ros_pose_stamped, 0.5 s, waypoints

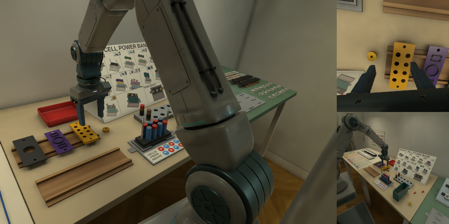R 574 60 883, 0 -1 -100, -34 94 -1, 65. Camera -66 250 1282, 68 -55 -48, -58 -81 12
pose: {position: {x: 0.5737, y: 0.0604, z: 0.8826}, orientation: {x: 0.172, y: -0.985, z: 0.004, w: 0.002}}
gripper: {position: 0.0653}

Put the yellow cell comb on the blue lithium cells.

pose: {position: {x: 0.5932, y: 0.0860, z: 0.8644}, orientation: {x: 0.070, y: -0.998, z: 0.003, w: 0.002}}
